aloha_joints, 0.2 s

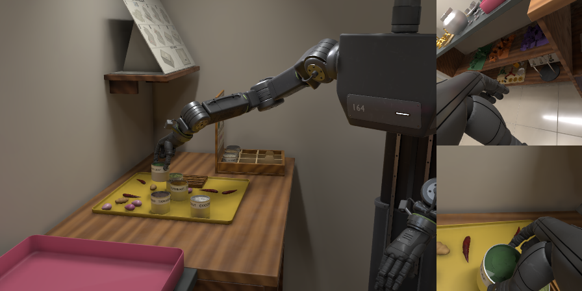R joints -35 61 26 106 23 -74 112, 364 -606 111, 34 -3 -94, -10 -100 -1, 34, tips 12 7 105, 13 69 105, 5 37 55, -8 34 49, -18 33 45. L joints -7 53 -58 135 -16 -67 68, 268 149 3, 0 0 -100, -98 18 0, 81, tips 13 10 103, 18 -89 104, 3 -90 105, -11 -90 102, -24 -88 86. Torso joints 832. Base. Camera 1141 583 521, -63 -74 -24, -76 65 0
[-0.119, 0.934, -1.021, 2.353, -0.275, -1.163, 1.181, 1.00, 0.013, 0.010, 0.103, 0.018, -0.089, 0.104, 0.003, -0.090, 0.105, -0.011, -0.090, 0.102, -0.024, -0.088, 0.086, -0.619, 1.063, 0.456, 1.842, 0.407, -1.299, 1.948, 0.42, 0.012, 0.007, 0.105, 0.013, 0.069, 0.105, 0.005, 0.037, 0.055, -0.008, 0.034, 0.049, -0.018, 0.033, 0.045, 0.832, 0.000, 0.000, 0.000]

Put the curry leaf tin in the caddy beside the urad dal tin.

[-0.120, 0.934, -1.021, 2.354, -0.276, -1.163, 1.182, 1.00, 0.013, 0.010, 0.103, 0.018, -0.089, 0.104, 0.003, -0.089, 0.105, -0.011, -0.090, 0.102, -0.024, -0.088, 0.086, -0.864, 0.893, 0.775, 2.013, 0.427, -1.322, 1.819, 0.24, 0.013, 0.023, 0.104, 0.014, 0.054, 0.104, 0.005, 0.037, 0.053, -0.008, 0.035, 0.047, -0.018, 0.034, 0.044, 0.832, 0.000, 0.000, 0.000]
